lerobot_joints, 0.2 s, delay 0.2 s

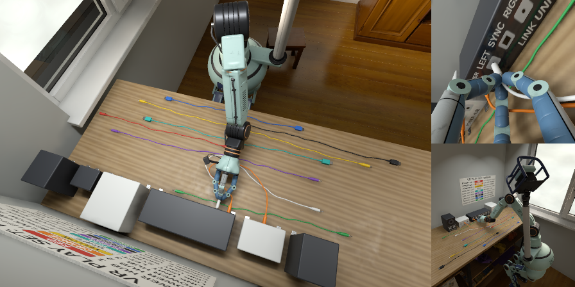R joints -19 27 112 27 -43 163, 641 148 821, 92 1 -39, -39 0 -92, 2, tips 0 -10 146, 8 2 148, -8 2 148. Torso joints 97. Base. Camera 789 226 1649, -38 -18 -91, -31 95 -6
{"j1.pos": -18.6, "j2.pos": 27.4, "j3.pos": 112.4, "j4.pos": 26.9, "j5.pos": -42.5, "j6.pos": 163.0, "grip.pos": 1, "thumb_x.pos": 0.0, "thumb_y.pos": -10.4, "thumb_z.pos": 145.7, "index_x.pos": 8.1, "index_y.pos": 2.1, "index_z.pos": 148.0, "middle_x.pos": -7.7, "middle_y.pos": 2.0, "middle_z.pos": 147.5, "t1.pos": 96.7, "forward.pos": 0.0, "left.pos": 0.0, "turn_left.pos": 0.0}

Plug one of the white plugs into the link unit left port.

{"j1.pos": -18.4, "j2.pos": 28.1, "j3.pos": 111.3, "j4.pos": 27.4, "j5.pos": -42.7, "j6.pos": 162.6, "grip.pos": 0, "thumb_x.pos": 0.0, "thumb_y.pos": -6.1, "thumb_z.pos": 143.7, "index_x.pos": -4.7, "index_y.pos": -2.7, "index_z.pos": 141.5, "middle_x.pos": 3.1, "middle_y.pos": -1.9, "middle_z.pos": 141.7, "t1.pos": 96.7, "forward.pos": 0.0, "left.pos": 0.0, "turn_left.pos": 0.0}
